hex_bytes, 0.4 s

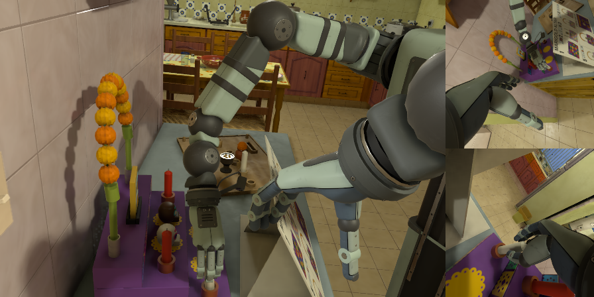R 18 499 563, 0 100 -2, 19 -2 -98, 26, tips 13 21 104, 18 57 105, 4 62 106, -11 57 102. L 103 236 312, 0 100 0, 65 0 -76, 81, tips 13 10 103, 18 -89 104, 3 -89 105, -11 -90 102. Base. Camera 614, 3 41 91, 100 -8 0

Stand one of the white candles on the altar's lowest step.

7DD80C7DB8377E58029718068268018007DE8017FE7F27F4800800800800800800800800800000800800800800800800800800800800800800800800800
